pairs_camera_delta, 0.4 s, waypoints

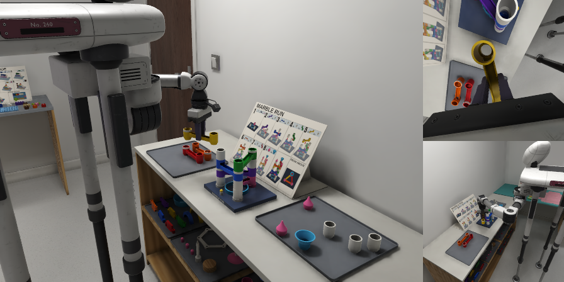R -44 -19 1380, 1 93 36, -46 32 -83, 21. Base. Camera 662, -2 -94 -35

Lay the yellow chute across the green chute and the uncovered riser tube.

position x=+103 y=-3 z=-79 rotation rx=-0.2 ry=-19.6 rz=-7.6 grip=-6 | base forward=+0 left=+0 turn_left=+0.0
